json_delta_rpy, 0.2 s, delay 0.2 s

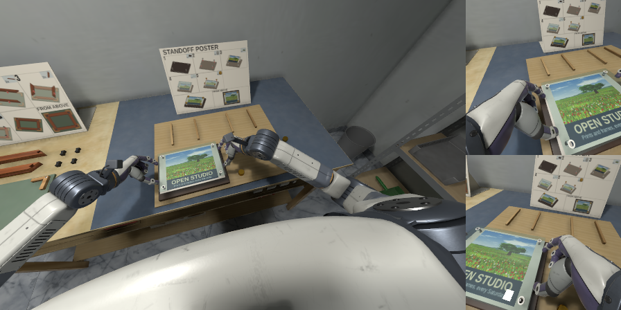R 461 -66 69, -1 53 -85, 100 -7 -6, 41, tips 9 6 123, 19 90 125, 6 35 72, -9 35 64, -20 35 59. L 454 194 68, -1 -54 -84, -100 -7 5, 42, tips 18 -4 125, 21 -86 126, 5 -36 72, -9 -34 63, -20 -35 59. Base. Head -15 56. Camera 119 -18 584, 54 -14 -83, -26 -97 0

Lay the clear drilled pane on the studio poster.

{"right": {"position": {"x": -0.6, "y": -0.4, "z": -4.4}}, "left": {"position": {"x": 0.4, "y": 0.3, "z": -4.1}, "grip": 0.42, "thumb": {"thumb_x": -4.5, "thumb_y": -0.5, "thumb_z": 0.0}, "index": {"index_x": -0.3, "index_y": -1.5, "index_z": -0.5}}}
